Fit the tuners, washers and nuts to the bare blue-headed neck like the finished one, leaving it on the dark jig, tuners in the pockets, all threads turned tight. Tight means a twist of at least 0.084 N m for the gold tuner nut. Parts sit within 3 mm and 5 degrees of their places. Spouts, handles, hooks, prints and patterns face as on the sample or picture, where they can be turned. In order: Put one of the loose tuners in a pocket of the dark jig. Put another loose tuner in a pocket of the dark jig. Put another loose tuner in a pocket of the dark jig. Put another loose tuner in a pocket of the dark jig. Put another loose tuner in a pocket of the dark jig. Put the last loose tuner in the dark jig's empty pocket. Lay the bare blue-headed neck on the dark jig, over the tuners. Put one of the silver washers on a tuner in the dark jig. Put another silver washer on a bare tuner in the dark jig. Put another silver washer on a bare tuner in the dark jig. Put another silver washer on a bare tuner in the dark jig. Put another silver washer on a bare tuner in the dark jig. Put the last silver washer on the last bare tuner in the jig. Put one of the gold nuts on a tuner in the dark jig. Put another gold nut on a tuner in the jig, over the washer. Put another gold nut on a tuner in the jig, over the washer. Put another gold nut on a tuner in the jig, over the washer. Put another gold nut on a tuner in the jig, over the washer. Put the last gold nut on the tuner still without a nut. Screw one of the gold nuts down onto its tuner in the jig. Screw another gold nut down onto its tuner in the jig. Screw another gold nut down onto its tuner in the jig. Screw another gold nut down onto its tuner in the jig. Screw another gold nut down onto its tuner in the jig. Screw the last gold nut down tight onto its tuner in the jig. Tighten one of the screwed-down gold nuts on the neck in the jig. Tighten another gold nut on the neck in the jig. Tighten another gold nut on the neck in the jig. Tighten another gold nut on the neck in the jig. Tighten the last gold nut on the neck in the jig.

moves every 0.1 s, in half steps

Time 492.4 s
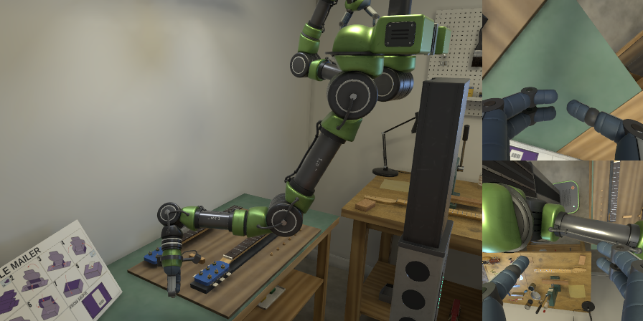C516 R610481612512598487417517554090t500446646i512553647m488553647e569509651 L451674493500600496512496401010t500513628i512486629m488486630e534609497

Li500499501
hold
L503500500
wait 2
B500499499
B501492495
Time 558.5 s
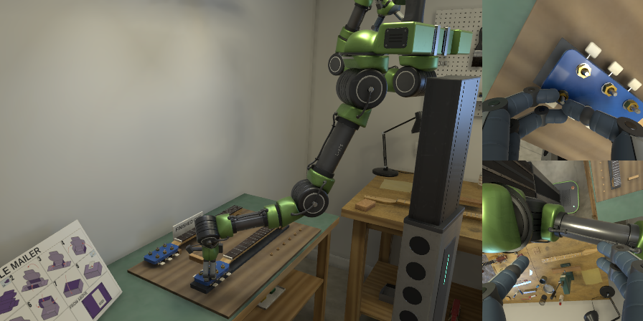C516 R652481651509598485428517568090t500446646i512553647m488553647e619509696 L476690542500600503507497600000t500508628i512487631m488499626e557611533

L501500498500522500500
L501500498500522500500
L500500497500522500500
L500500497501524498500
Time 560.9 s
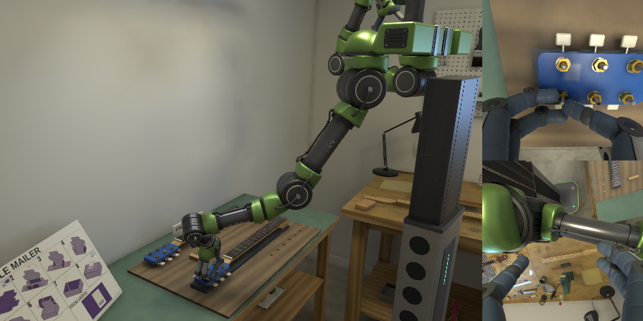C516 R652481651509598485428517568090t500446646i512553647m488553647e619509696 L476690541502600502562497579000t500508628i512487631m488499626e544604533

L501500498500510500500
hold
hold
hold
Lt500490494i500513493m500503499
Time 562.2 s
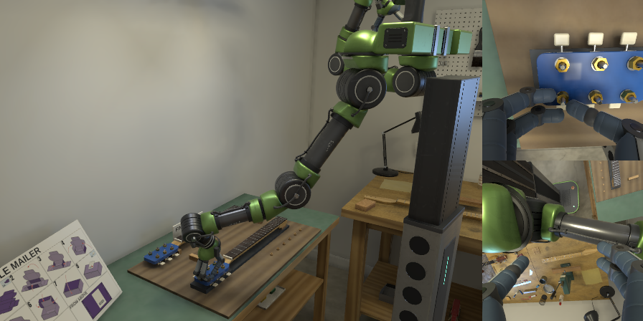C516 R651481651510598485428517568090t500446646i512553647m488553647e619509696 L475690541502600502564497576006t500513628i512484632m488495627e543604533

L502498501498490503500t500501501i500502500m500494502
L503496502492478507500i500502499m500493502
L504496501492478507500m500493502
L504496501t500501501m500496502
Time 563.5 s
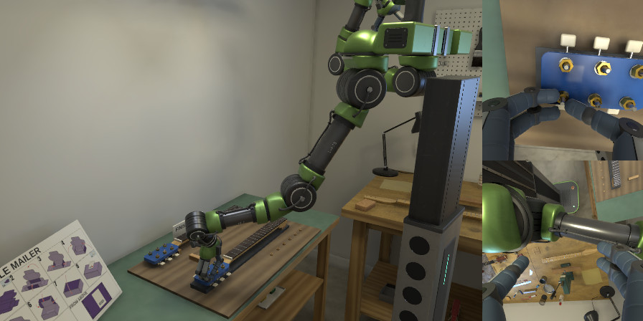C516 R651481651510598485428517568090t500446646i512553647m488553647e619509696 L475690541499600499556502583004t500511630i512488632m488491630e548606533

Lt500501500i500499499m500505500
Lt500496498i500504498m500501499
Lm500500499
hold
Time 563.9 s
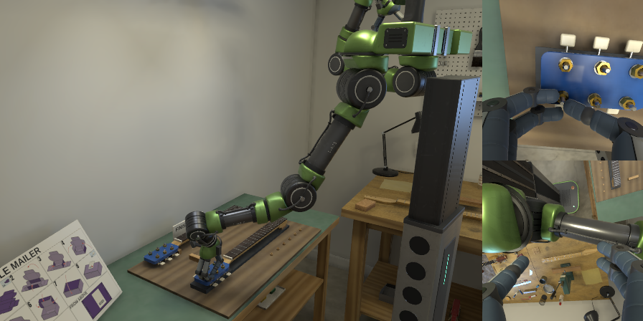C516 R651481651510598485428517568090t500446646i512553647m488553647e619509696 L476689541499600499556502583001t500509628i512488631m488494630e548606533

Li500505498
Lt500497499i500506498m500501500
Lt500497498i500506497m500501499
Lt500496498i500507497
hold
Lt500495497i500508496m500502499
hold
hold
Lt500494496i500509496m500502499
hold
Lt500492495i500510495m500502499
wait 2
Lt500491494i500511494m500502498
hold
L503500500500506500500t500490494i500512494m500503499
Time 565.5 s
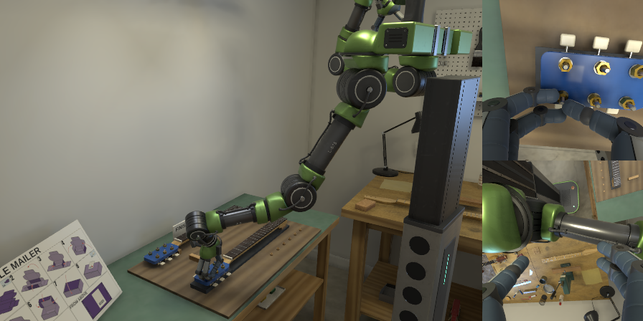C516 R652481651510598485428517568090t500446646i512553647m488553647e619509696 L476689541499600499556502583000t500508628i512487631m488498627e548606533

L501500498500512500500
L501500498500518500500t500489493i500513493m500503499
L501500498500522500500
L501500498500524500500t500488492i500515493m500503498
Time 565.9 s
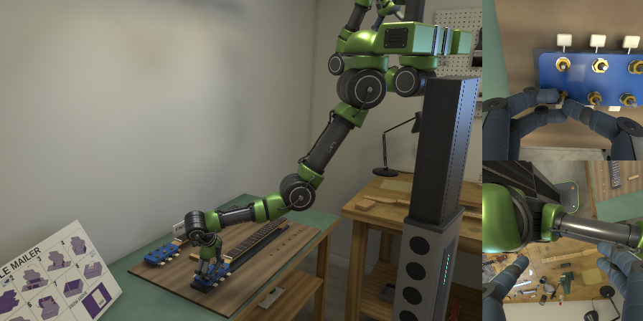C516 R652481651509598485428517568090t500446646i512553647m488553647e619509696 L476689541499600499562502578000t500508628i512487631m488499627e547606534

L501500498500524500500
L501500498500520500500
L501500498500516500500t500487491i500515491m500504497
L501500498500512500500
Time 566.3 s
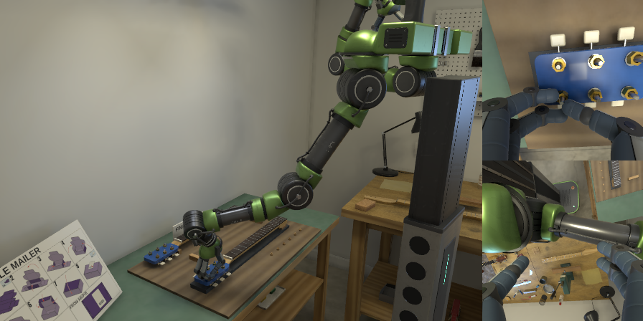C516 R652481651509598485428517568090t500446646i512553647m488553647e619509696 L475689541499600499570502571000t500508628i512487632m488499627e545605534

L501500498500510500500
L501500498500508500500
L501500498500508500500
L501500498500508500500
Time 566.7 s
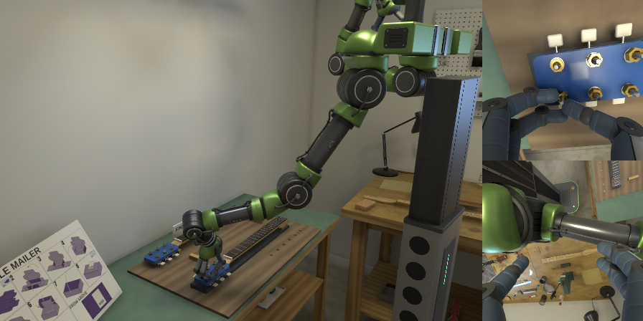C516 R652481651509598485428517568090t500446646i512553647m488553647e619509696 L475689541499600499573502568000t500508628i512487631m488500627e545605534

L501500498500510500500
L501498498500498500500
hold
hold
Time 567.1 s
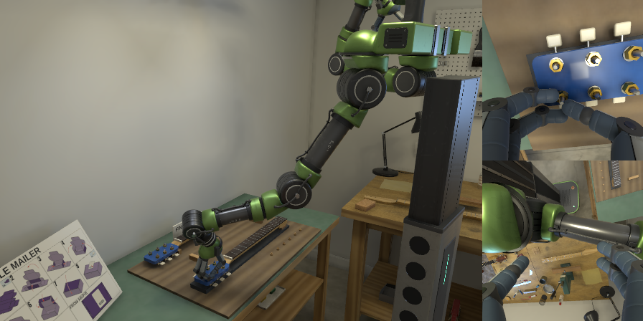C516 R652481651510598485428517568090t500446646i512553647m488553647e619509696 L475689541499600499574502567000t500508628i512487631m488500627e545605534

hold
hold
Lt500492495i500510495m500502499
Lt500499499i500502499m500501500
Lt500501500i500499500m500499500
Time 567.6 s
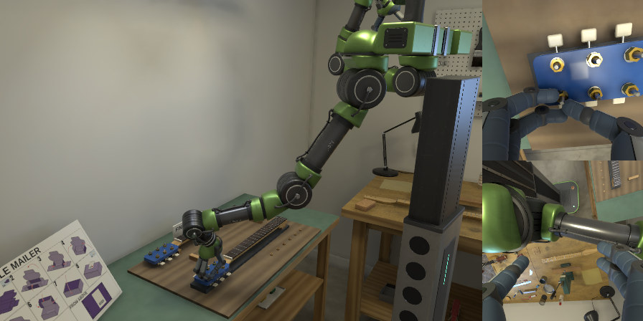C516 R652481651510598485428517568090t500446646i512553647m488553647e619509696 L475689541499600499573502568000t500508628i512488631m488499627e545605534

Lt500503500i500497500m500497500
Lt500504500i500495500m500496500
Lt500504500i500497500m500492501
Li500501500m500492502
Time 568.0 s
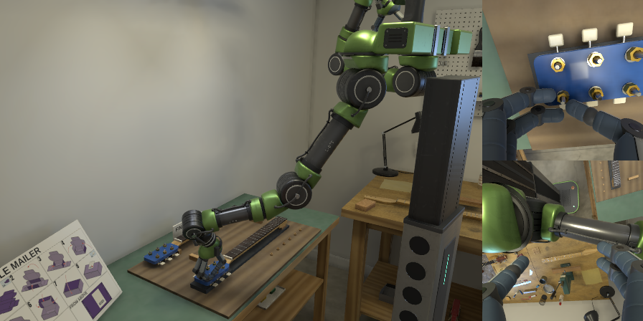C516 R651481651510598485428517568090t500446646i512553647m488553647e619509696 L475689540499600499573502568007t500513628i512484631m488494628e545604534

Lt500502500m500493502
L503498500501496498500t500501501i500502499m500495502
L500500500506486495500t500501501
L500502500508466493500i500501499
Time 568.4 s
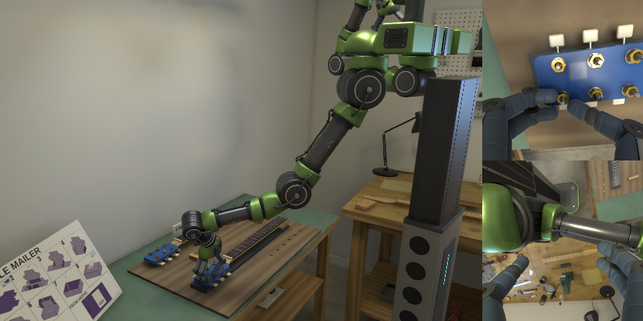C516 R652481651510598485428517568090t500446646i512553647m488553647e619509696 L475689541500600500571500571010t500514629i512486631m488488630e544604534

L502502501508438496500
L504500501505426496500
L504498501503442500500
hold
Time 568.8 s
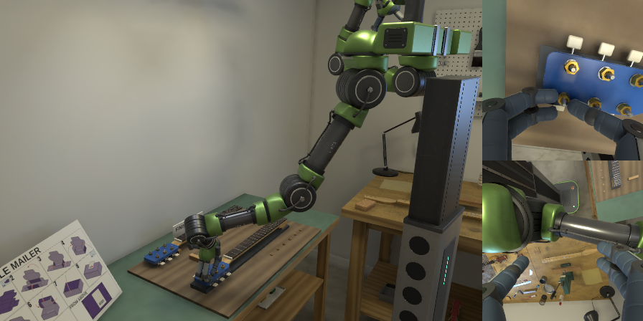C516 R651481651510598485428517568090t500446646i512553647m488553647e619509696 L475690541502600503544497590010t500514629i512486630m488487630e548606532

hold
L503498500500496500500
L503500500
hold
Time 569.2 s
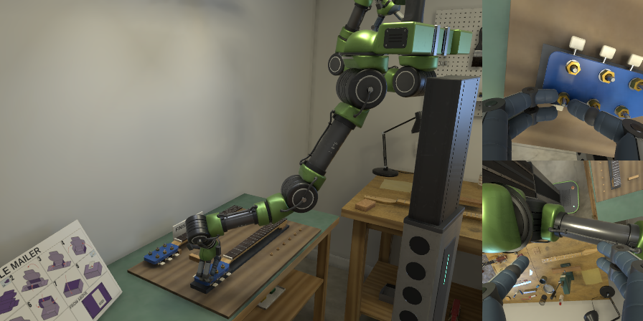C516 R651481651510598485428517568090t500446646i512553647m488553647e619509696 L475690541501600503541497591010t500514629i512486630m488487630e549607532

Lt500495500i500505500m500504500
hold
Lt500501500i500505500m500504500
Lt500502500i500500499m500504501
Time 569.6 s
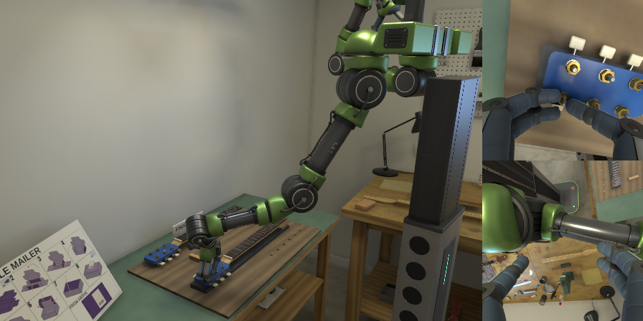C516 R652481651510598485428517568090t500446646i512553647m488553647e619509696 L475690541501600503541497591005t500513630i512489631m488491630e549607532

Li500500499m500504500
Lt500498499i500502499m500500499
Lt500494497i500505498m500501498
Lt500496498i500504499m500500499
